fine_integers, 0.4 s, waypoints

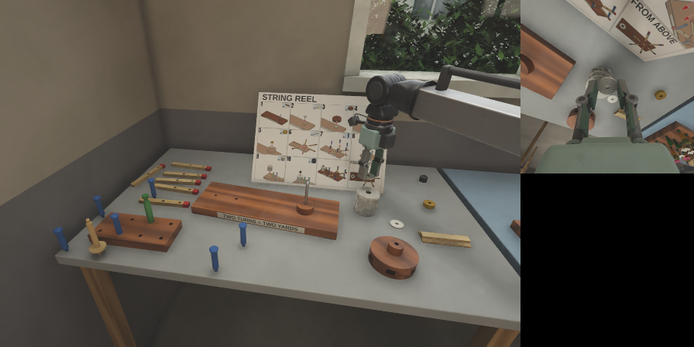R 538 -719 109, -1 -1 -100, -83 -56 1, 33. Base. Camera 738 11 494, 13 -86 -49, -99 -15 0
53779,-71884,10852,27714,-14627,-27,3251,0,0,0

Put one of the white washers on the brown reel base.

69409,-64786,15296,29080,-11806,-38,2440,-1,1,0
